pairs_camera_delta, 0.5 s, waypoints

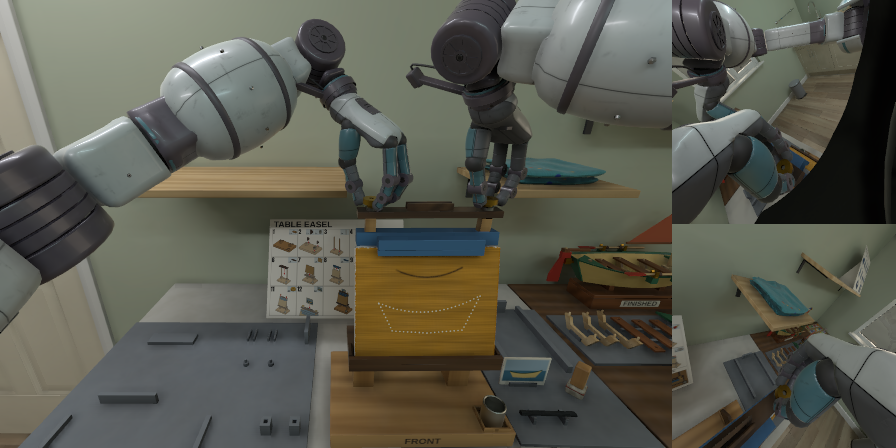R 261 -50 531, 1 94 35, 87 -18 47, 19, tips 22 38 153, 33 76 154, 9 79 154. L 59 -47 532, 1 93 37, -87 -17 46, 18, tips 22 -39 153, 34 -78 154, 9 -78 154. Base. Head 0 20. Camera 1388, 0 -94 -34

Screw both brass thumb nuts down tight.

R: position x=+0 y=-1 z=-2 rotation rx=+0.1 ry=+4.3 rz=+0.9 grip=-15 thumb thumb_x=+1 thumb_y=+12 thumb_z=-3 index index_x=-1 index_y=-4 index_z=-1 middle middle_x=-1 middle_y=-8 middle_z=-3 | L: position x=+2 y=+0 z=-2 rotation rx=+0.1 ry=+4.4 rz=+2.2 grip=-15 thumb thumb_x=+0 thumb_y=-16 thumb_z=-5 index index_x=-1 index_y=+9 index_z=-3 middle middle_x=+0 middle_y=+7 middle_z=-2 | base forward=+0 left=+0 turn_left=+0.0 | head pan=-0.1 tilt=+0.1
